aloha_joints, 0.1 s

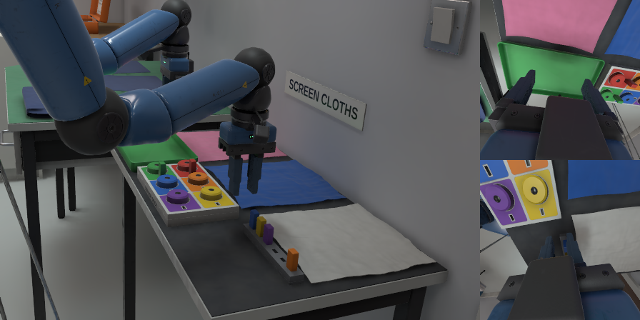R joints -23 18 86 0 -105 -68, 508 -32 83, -1 1 -100, 100 2 -1, 27. L joints 25 18 95 0 -113 -25, 492 407 130, 0 0 -100, 0 -100 0, 94. Torso joints 670. Base. Camera 127 -882 472, 38 86 -34, 92 -38 7
[0.435, 0.316, 1.664, 0.001, -1.981, -0.435, 1.00, -0.402, 0.322, 1.503, 0.008, -1.828, -1.185, 0.28, 0.670, 0.000, 0.000, 0.000]

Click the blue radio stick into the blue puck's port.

[0.435, 0.316, 1.663, 0.000, -1.980, -0.435, 1.00, -0.334, 0.300, 1.507, 0.003, -1.812, -1.253, 0.28, 0.670, 0.000, 0.000, 0.000]
